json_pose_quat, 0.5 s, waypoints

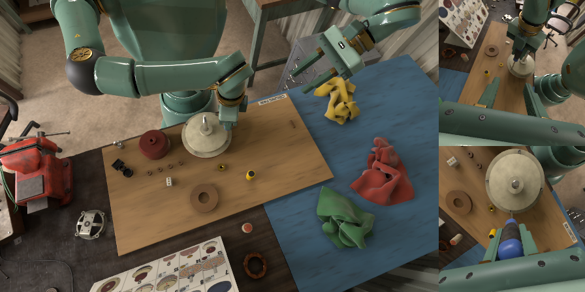R 480 55 224, 1 0 -100, -91 41 -1, 29. L 501 238 359, -1 -71 -70, -100 1 0, 45. Base. Camera 770 -78 801, -36 13 -93, 34 94 0
{"right": {"position": [0.480, 0.055, 0.224], "rotation": [0.005, -0.541, 0.841, -0.003], "gripper": 0.029}, "left": {"position": [0.501, 0.238, 0.359], "rotation": [0.275, 0.649, -0.655, 0.271], "gripper": 0.045}, "base": [0.000, 0.000, 0.000]}

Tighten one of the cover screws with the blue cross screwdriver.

{"right": {"position": [0.482, 0.052, 0.224], "rotation": [0.004, -0.912, 0.409, -0.004], "gripper": 0.019}, "left": {"position": [0.501, 0.237, 0.359]}}
